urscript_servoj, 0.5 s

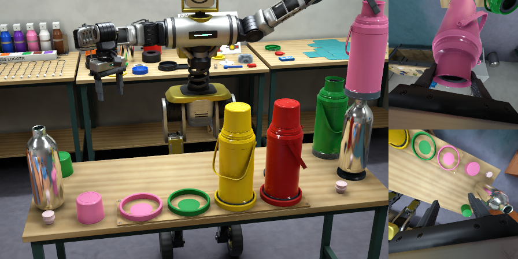R joints 100 57 -83 77 -88 106 -15, 493 -380 409, 0 0 -100, 59 -81 0, 68. L joints 143 46 -117 54 -105 110 65, 467 533 652, 15 55 -82, -97 25 -1, 72. Torso joints 469. Base. Camera 2063 -329 973, -90 13 -41, 15 99 -1
servoj([1.7525, 0.9898, -1.4561, 1.3425, -1.5323, 1.8498, -0.2646]) # right
rq_move(97) # right
servoj([2.4879, 0.8023, -2.0473, 0.9509, -1.8379, 1.9121, 1.1384]) # left
rq_move(87) # left
set_torso([0.469])
set_base([0.000, 0.000, 0.0000])

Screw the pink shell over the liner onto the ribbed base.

servoj([1.7527, 0.9907, -1.4559, 1.3434, -1.5321, 1.8497, -0.2646]) # right
servoj([2.4269, 0.9670, -2.0522, 1.2347, -1.8554, 1.8684, 1.3118]) # left
rq_move(111) # left
set_base([0.000, 0.000, 0.0001])
